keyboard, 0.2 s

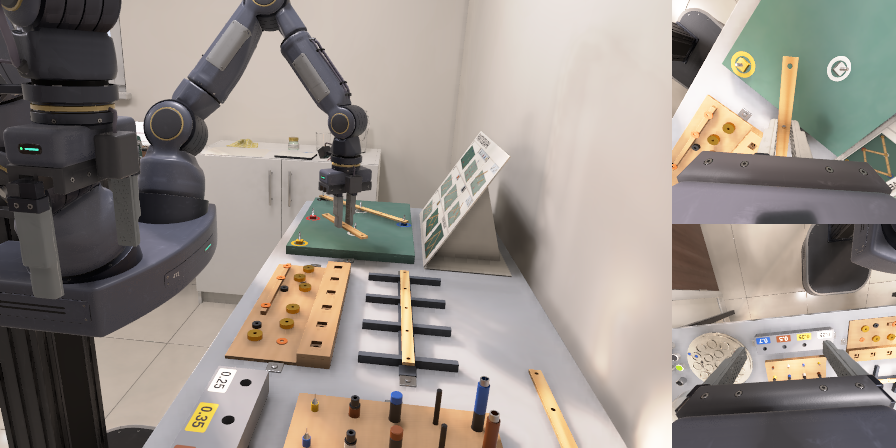R -216 174 413, 0 100 0, 13 0 99, 110. L 31 339 1051, 0 100 0, 87 0 49, 17. Base. Camera 430, 1 31 95, 100 -4 0

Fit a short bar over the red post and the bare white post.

L> a6 f1 w48 q4 x17
